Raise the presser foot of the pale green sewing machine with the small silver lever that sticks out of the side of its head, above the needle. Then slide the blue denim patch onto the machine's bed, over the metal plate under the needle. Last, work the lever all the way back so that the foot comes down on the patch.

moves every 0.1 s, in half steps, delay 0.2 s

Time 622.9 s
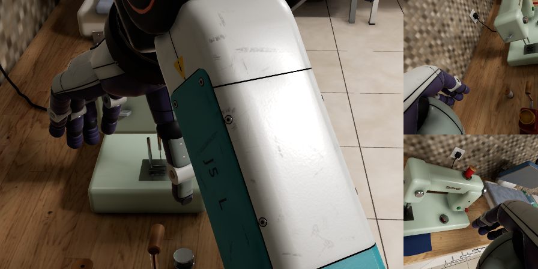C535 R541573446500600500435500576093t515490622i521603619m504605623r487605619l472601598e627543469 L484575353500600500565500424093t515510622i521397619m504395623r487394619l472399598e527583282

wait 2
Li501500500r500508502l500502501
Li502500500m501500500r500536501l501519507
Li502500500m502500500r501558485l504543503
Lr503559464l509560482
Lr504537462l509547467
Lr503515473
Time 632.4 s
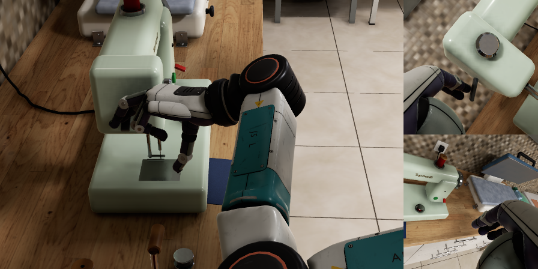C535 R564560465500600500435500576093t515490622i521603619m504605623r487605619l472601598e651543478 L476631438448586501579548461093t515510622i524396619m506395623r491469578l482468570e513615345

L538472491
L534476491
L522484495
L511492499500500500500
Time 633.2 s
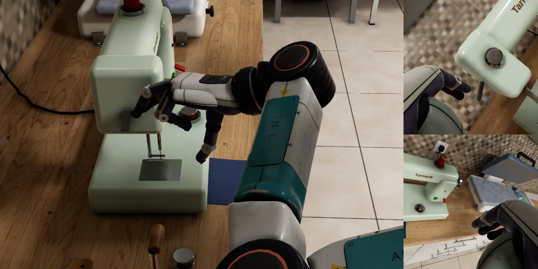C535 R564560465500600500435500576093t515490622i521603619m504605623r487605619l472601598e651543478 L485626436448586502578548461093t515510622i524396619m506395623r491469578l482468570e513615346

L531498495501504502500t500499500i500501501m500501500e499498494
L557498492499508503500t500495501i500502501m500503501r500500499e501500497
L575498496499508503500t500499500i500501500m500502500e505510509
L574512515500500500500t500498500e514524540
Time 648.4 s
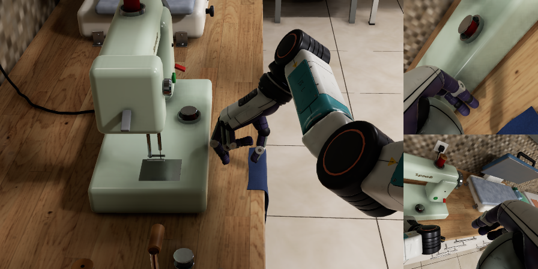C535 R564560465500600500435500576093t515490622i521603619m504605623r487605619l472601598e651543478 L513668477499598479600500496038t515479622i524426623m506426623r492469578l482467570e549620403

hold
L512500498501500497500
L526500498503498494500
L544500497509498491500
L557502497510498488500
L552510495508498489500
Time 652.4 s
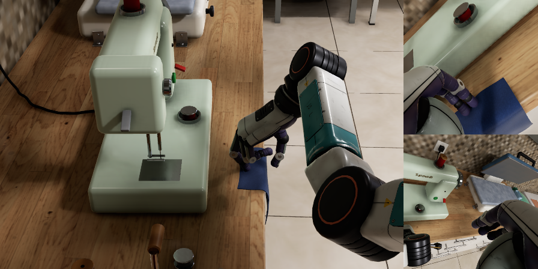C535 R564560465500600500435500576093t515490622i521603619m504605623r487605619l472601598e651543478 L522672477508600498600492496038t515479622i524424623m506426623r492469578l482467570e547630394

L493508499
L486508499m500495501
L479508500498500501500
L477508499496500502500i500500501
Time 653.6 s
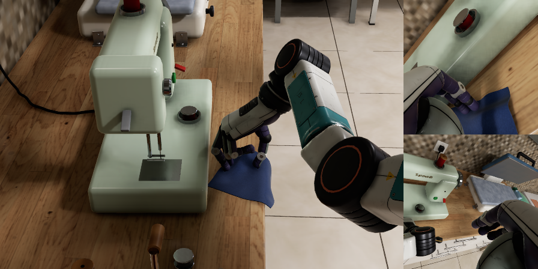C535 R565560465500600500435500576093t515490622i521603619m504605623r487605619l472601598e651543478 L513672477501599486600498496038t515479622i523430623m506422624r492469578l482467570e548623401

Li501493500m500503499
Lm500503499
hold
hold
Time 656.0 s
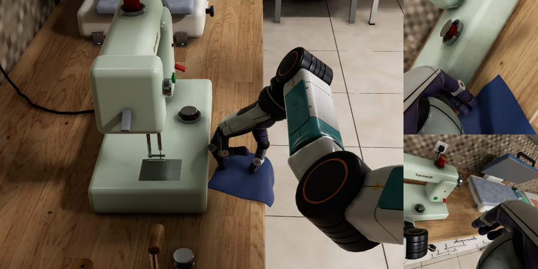C535 R564560465500600500435500576093t515490622i521603619m504605623r487605619l472601598e651543478 L512672476492598481595501467039t515479622i524424623m506426623r492469578l482467570e541624393

L501510497498500496500t499500500
hold
Lt500497500i500507499m500502500
Lt500495500i499509499m500504500
Lm500504500
Lt500496500i500505500m500505500
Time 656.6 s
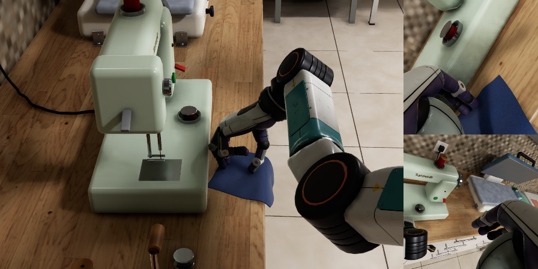C535 R564560465500600500435500576093t515490622i521603619m504605623r487605619l472601598e651543478 L512672476492598481594501467036t515478622i524427623m506426623r492469578l482467570e541625393

Lt500496500i500504500m500504500
Lt500496500i500504500m500504500
Lt500496500i500506500m500504500
Lt500495500i500507499m500504500
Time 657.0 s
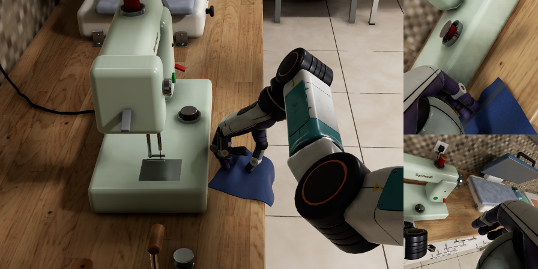C535 R564560465500600500435500576093t515490622i521603619m504605623r487605619l472601598e651543478 L512672476492598481594501467025t515472622i523432623m506433623r492469578l482467570e541625393

Lt500495500i500507499m500504500
Lt500495500i500506499m500505500
Lt500495499m500505500
Lm500505500
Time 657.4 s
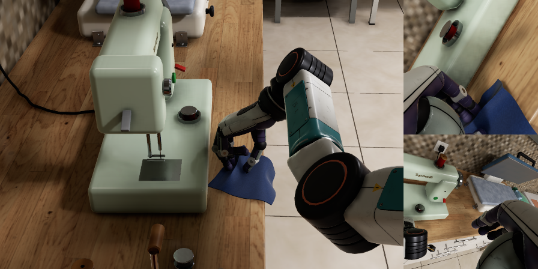C535 R565560465500600500435500576093t515490622i521603619m504605623r487605619l472601598e651543478 L512672476493598481594501467014t515468622i523439623m506438623r492469578l482467570e541625393

Lt501495500i500503499m500505500
Li500503499m500505500
Lt500496500i500501500m500505500
Lt500495500i500498501m500505500
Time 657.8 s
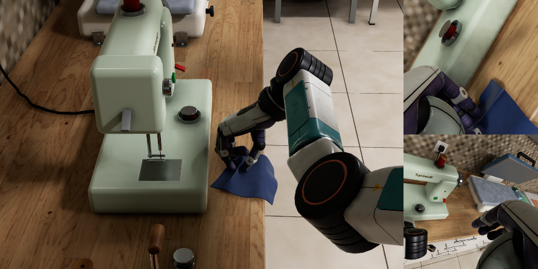C535 R564560465500600500435500576093t515490622i521603619m504605623r487605619l472601598e651543478 L512672476493598481594500467006t515464622i523442622m506444623r492469578l482467570e541625393

Lm500505500
Lt501495500i501501500m500506500
Lt501493499i501504499
Lt501498499m500502499
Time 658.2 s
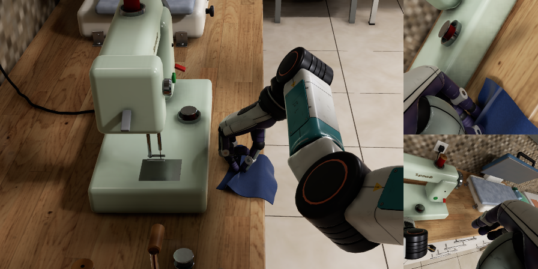C535 R565560465500600500435500576093t515490622i521603619m504605623r487605619l472601598e651543478 L512672476493598481594500467002t514462623i524442622m506448624r492469578l482467570e541624393

Li500505498
Li499505498
Li499504499
Li499494502
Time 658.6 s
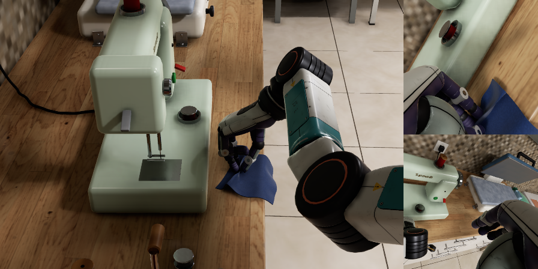C535 R564560465500600500435500576093t515490622i521603619m504605623r487605619l472601598e651543478 L512672476493598481594500467001t515463623i525446621m507448624r492469578l482467570e541624393

Li500494502
Li500499500
Li500504499
hold
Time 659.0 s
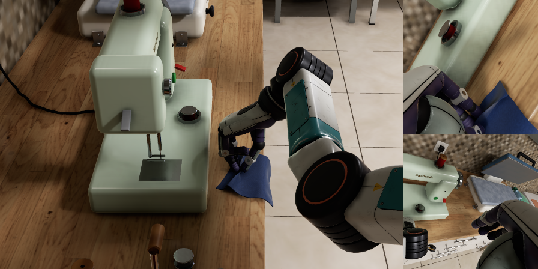C535 R565560465500600500435500576093t515490622i521603619m504605623r487605619l472601598e651543478 L512672476493598481594500467002t515463622i524443622m507448624r492469578l482467570e541624393

hold
Li500504499
Li500505499
Li500505498
Lt501494498i499502499m499505498
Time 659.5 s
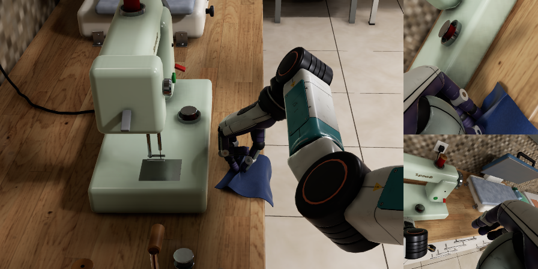C535 R565560465500600500435500576093t515490622i521603619m504605623r487605619l472601598e651543478 L512672476493598481594500467000t515463622i524447621m507448624r492469578l482467570e541624393

Lt502485495i498506498m499509496r500501497l501501498
Lt503477490i497509496m498513493r500501496l501501496
Lt504475489i497511496m498514493r500501496l502501496
Lr500501496l502501496
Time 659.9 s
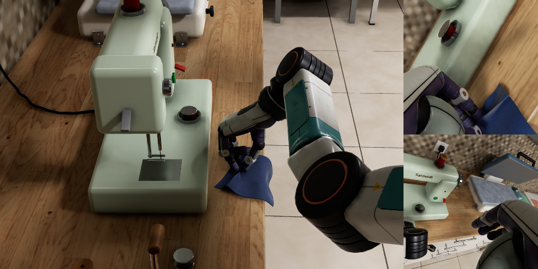C535 R565560465500600500435500576093t515490622i521603619m504605623r487605619l472601598e651543478 L512672476493598481594500467000t515462622i524448620m508448624r492469576l482468568e541624393

Lr500501496l501500496
Lt503474489i496510496m496515493r500501496l501501496
Lr500501496l501501496
Lt503474488m496515492r500501496l501500496
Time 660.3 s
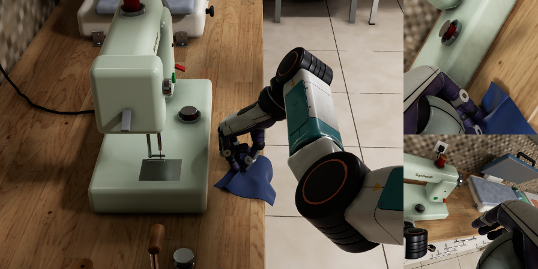C535 R565560465500600500435500576093t515490622i521603619m504605623r487605619l472601598e651543478 L512672476493598481594500467000t515462622i525449620m508449624r492471572l483469563e541624393

Lr500501496l500500497
Lr500501496
Lr500500496l500500498
L499506498499500503500
L499496498500498504500r500500497
L502480499503494510500r500500497
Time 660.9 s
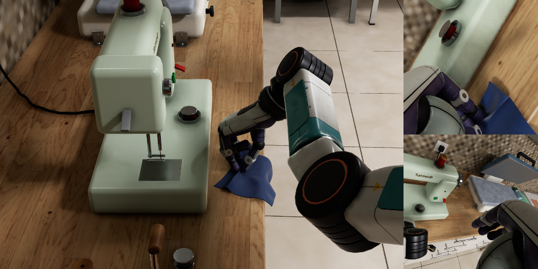C535 R565560465500600500435500576093t515490622i521603619m504605623r487605619l472601598e651543478 L512672476493598481594500467000t515462623i525449620m508449624r492472567l483470558e541624393

L503456501506492515500t503476490m497514493
L497442504506490520500t502483494i497505498m498511495
L486440503506488520500t501485495i498504498m498510495
L476444506506486520500m497510495
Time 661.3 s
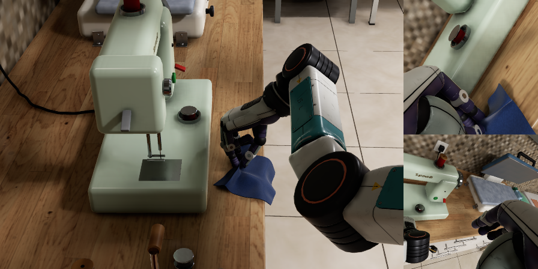C535 R564560465500600500435500576093t515490622i521603619m504605623r487605619l472601598e651543478 L512667476487598482595507470000t515463623i525450620m508448625r492472564l483469556e541624393

L467448506505486518500
L469456505505488513500
L478470501503490510500
L487482500501494506500
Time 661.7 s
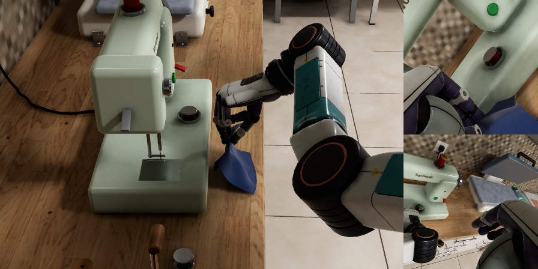C535 R564560465500600500435500576093t515490622i521603619m504605623r487605619l472601598e651543478 L506654477474595485595523481000t515462623i524449620m506448625r492472564l483469556e540618397

hold
Lr499499498
hold
hold
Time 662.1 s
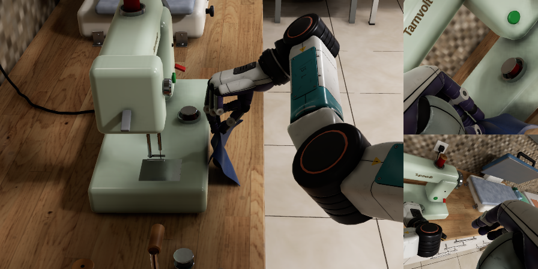C535 R564560465500600500435500576093t515490622i521603619m504605623r487605619l472601598e651543478 L503651477471594485595527485000t515462623i524449620m506448625r492472564l483469556e540617398

hold
hold
Lr500500499
hold
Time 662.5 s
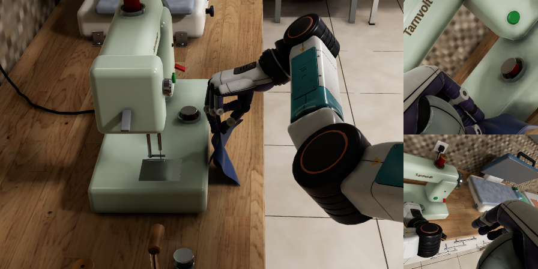C535 R564560465500600500435500576093t515490622i521603619m504605623r487605619l472601598e651543478 L503651477471594485595527485000t515462623i524449620m506448625r492471564l483469556e540617398

hold
hold
hold
hold
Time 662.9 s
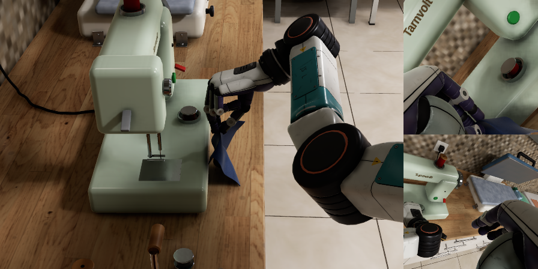C535 R564560465500600500435500576093t515490622i521603619m504605623r487605619l472601598e651543478 L503651477471594485595527485000t515462623i524449620m506448625r492471564l483469556e540617398

L491498500500500504500
L482496500502500508500
L467496502504498516500
L454494502503496523500e497486504
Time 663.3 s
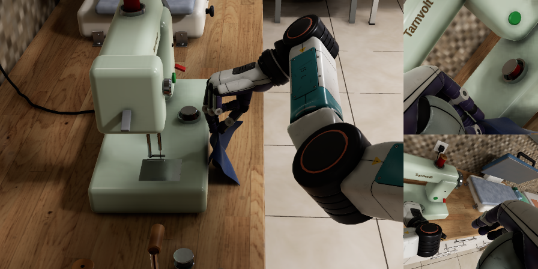C535 R564560465500600500435500576093t515490622i521603619m504605623r487605619l472601598e651543478 L502650478469594485595529485000t515462623i524449620m506448625r492471564l483469556e540617398

L447494503502498524500
L446496504503500523500
L447500503502502521500t502484494i498506498m499511495
L449500502501502520500
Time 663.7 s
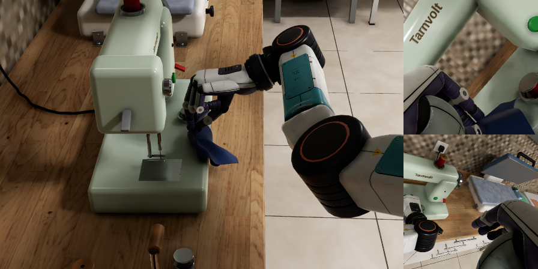C535 R564560465500600500435500576093t515490622i521603619m504605623r487605619l472601598e651542478 L491649478455588486589544487000t515462623i524449620m506448625r492471564l483469556e540615399

L453502500501502515500t501486494i498505498m500510495
L459506499502504512500t501487495
L466512500
L475518500
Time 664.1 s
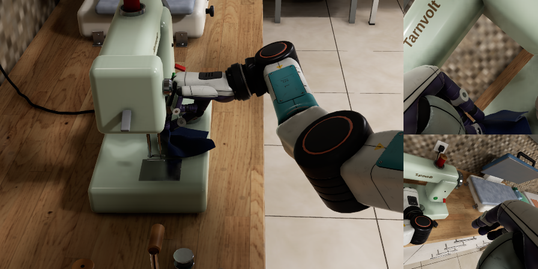C535 R564560465500600500435500576093t515490622i521603619m504605623r487605619l472601598e651542478 L479650479443581488582556486000t516461623i524449620m506450624r492471564l483469556e540614400

L480518501499500498500t500485495i498506498
L485518501t500487495m499508496l500500501
L488514499t499492497i499501500m499502498r500500502l500499504
L490508498t499502498i500493502m500493499r499499509l500500505
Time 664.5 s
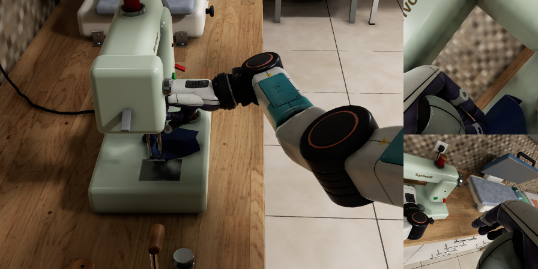C535 R564560465500600500435500576093t515490622i521603619m504605623r487605619l472601598e651542478 L474654479443581488582556486000t517461623i524448620m507450624r492471564l483469556e542613402

Lt499508499i501487503m500486499r499499508l500500511
L497496499501500502500t499510499i500487502m500485499l500499510
L496494500t499507501i499493501m500491500r500499503
L496494500500500504500m500497500r500499503l500498505
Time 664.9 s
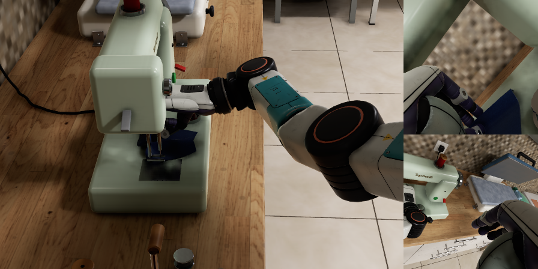C535 R564560465500600500435500576093t515490622i521603619m504605623r487605619l472601598e651542478 L472655479442581488582556486015t515467622i525437623m507438623r491470573l482469565e544613403

Lt500501500r500499503l500499502
L499498498r500499502l500499502
L499498498l500500502
hold
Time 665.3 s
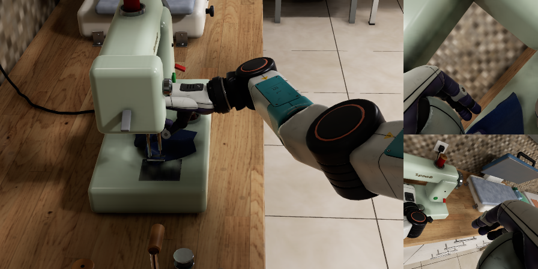C535 R564560465500600500435500576093t515490622i521603619m504605623r487605619l472601598e651542478 L472654479441580488580558486020t515470622i523435623m507434623r491469578l482468569e544612404

hold
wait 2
L502492499501500502500t500502500i500498500m500498500
L507486501501502506500t500505500i500494500m500495500
L514476501500502509500t500509500i500491500m500492500
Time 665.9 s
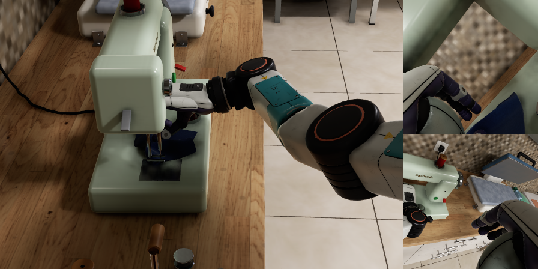C535 R564560465500600500435500576093t515490622i521603619m504605623r487605619l472601598e651542478 L472654479440579488580558486021t515471622i523435623m507434623r491469578l482468570e544612403

L522468502501502511500t500510500i500490500m500490500
L531464504502500504500t500511500i500489500m500489500
L544468506502498492500t500511500i500489500m500489500
L551474507503496480500t500512500i500489500m500489500
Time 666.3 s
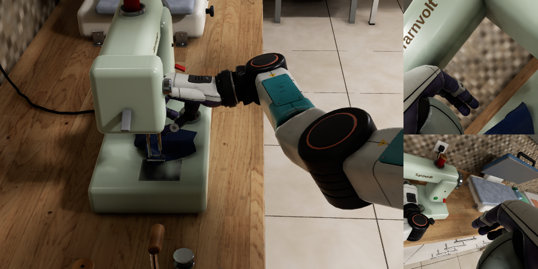C535 R564560465500600500435500576093t515490622i521603619m504605623r487605619l472601598e651542478 L475648480436576490576563486040t515480622i523425623m507424623r491469578l482468570e542613401

L554480508503496476500t500510500i500491499m500488499
L552490508503496471500m499489499e502488508
L548504509503496467500i500498500m499495500
L540510508503496467500i500499500m500500501
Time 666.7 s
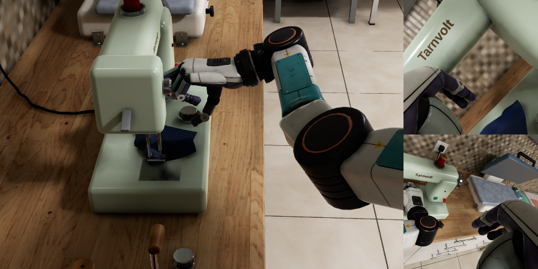C535 R564560465500600500435500576093t515490622i521603619m504605623r487605619l472601598e651542478 L488644482450586490587549489069t515494622i524411622m506409622r491469578l482468570e540612401

L539514509502496470500m500502500
L528510506501496477500
L517506502501498486500m500501500
L507502501501500493500
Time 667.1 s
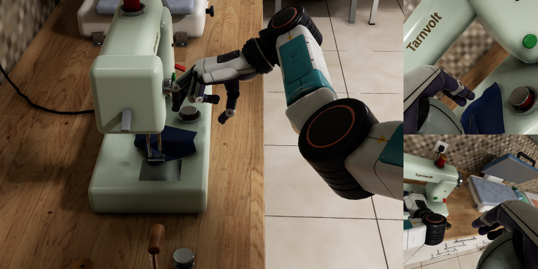C535 R564560465500600500435500576093t515490622i521603619m504605623r487605619l472601598e651543478 L496647484469595491595530492070t515495622i524410623m506409623r491469578l482468570e542611403

hold
hold
L502500499
hold
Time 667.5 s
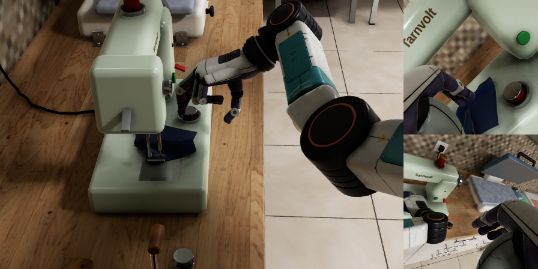C535 R564560465500600500435500576093t515490622i521603619m504605623r487605619l472601598e651543478 L498648484474596491596526493070t515495622i524410623m506410623r491469578l482468570e543611403

L498504492500498500500
L495506482503496501500
L489514467507494501500
L484520457507492501500
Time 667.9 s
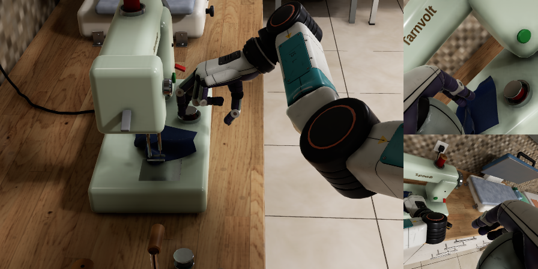C535 R564560465500600500435500576093t515490622i521603619m504605623r487605619l472601598e651543478 L497648483474596491596526494070t515495622i524410623m506410623r491469578l482468570e543611403

L483524450506490499500
L484526452508490498500
L486526462507492501500
L492526472504494500500
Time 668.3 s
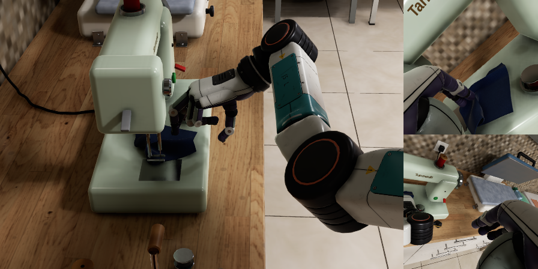C535 R564560465500600500435500576093t515490622i521603619m504605623r487605619l472601598e651543478 L494653474474597495597526501070t515495622i524410623m506410623r491469578l482468570e538618395

L497526486
L500524496e500504496
L504516498498502501500
L509508495500504500500
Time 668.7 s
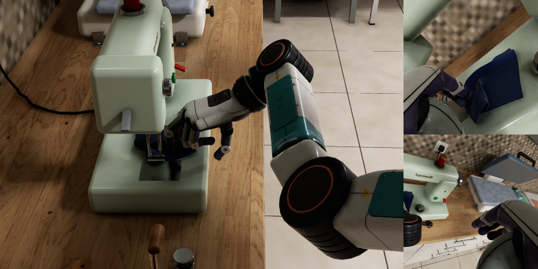C535 R564560465500600500435500576093t515490622i521603619m504605623r487605619l472601598e651543478 L493659469475597497597525506070t515495622i524410623m506410623r491469578l482468570e535623389

L517504493500506500500
L522502490500508500500m500502500
L525502491500510500500
L526502489499510498500i500501500
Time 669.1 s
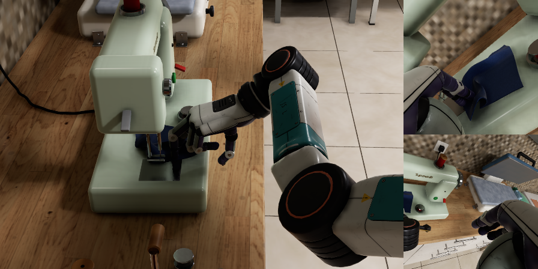C535 R564560465500600500435500576093t515490622i521603619m504605623r487605619l472601598e651542478 L495660468474596498596526502071t515495622i524409623m506408623r491469578l482468570e535624387

L526502489499510498500
L527502490499510498500m500503500
L524502490499510498500
L524502490499508498500
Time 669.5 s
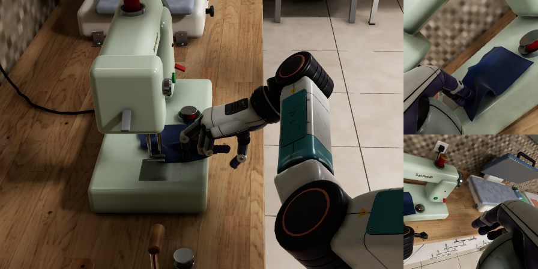C535 R564560465500600500435500576093t515490622i521603619m504605623r487605619l472601598e651542478 L500660466474596500596526495071t515495622i524410623m506409623r491469578l482468570e534627383

L519502492500506500500
L512502496500504500500
L505502497
Li500501500
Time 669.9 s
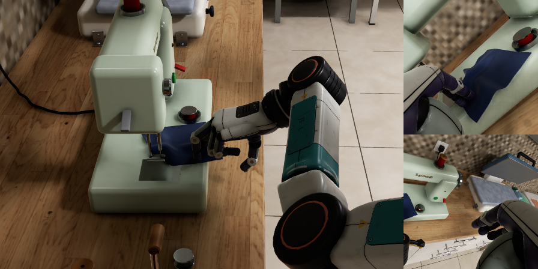C535 R564560465500600500435500576093t515490622i521603619m504605623r487605619l472601598e651542478 L505660464473596501596527489070t515495622i524410623m506410623r491469578l482468570e533629379

hold
hold
hold
hold
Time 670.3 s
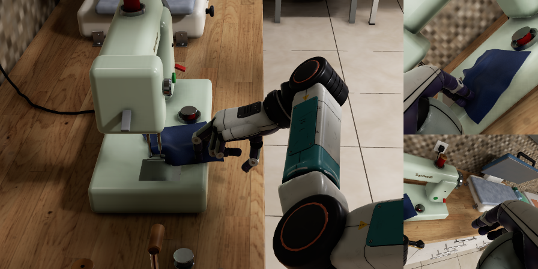C535 R564560465500600500435500576093t515490622i521603619m504605623r487605619l472601598e651542478 L505660464473596501596527489070t515495622i524410622m506410623r491469578l482468570e533629379

L500496500498500496500
L499488503499500494500i501501500
L491478509497498490500
L483470516495496487500i500499500m500499500
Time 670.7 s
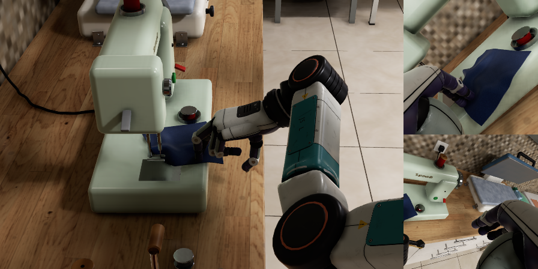C535 R564560465500600500435500576093t515490622i521603619m504605623r487605619l472601598e651542478 L505660464475597500596525489069t515495622i524410622m506411623r491469578l482468570e533629379

L469474528494494480500
L456478537493494479500
L448484543492494477500m500499500
L450488542495494478500
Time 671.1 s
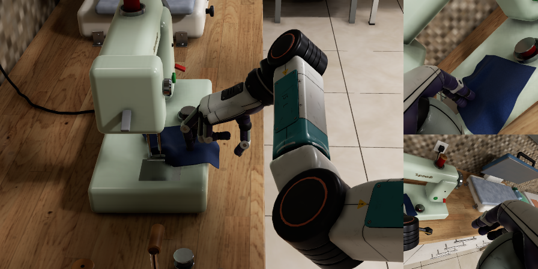C535 R564560465500600500435500576093t515490622i521603619m504605623r487605619l472601598e651542478 L500655469487599496599513492070t515495622i524410622m506411623r491469578l482468570e533624385

L457496534496494484500
L466504525497496490500
L478514514500498496500
L489520506502500499500
